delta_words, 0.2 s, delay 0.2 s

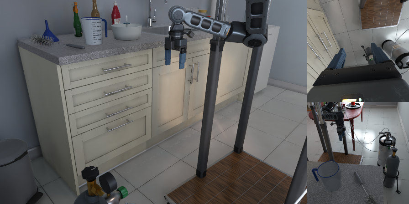R 105 304 1101, 1 100 0, 68 0 -73, 78. Camera 1191, 1 42 91, 100 -1 0

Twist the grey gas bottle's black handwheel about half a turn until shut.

R left 54 down 19 near 82 ccw 9 close 1
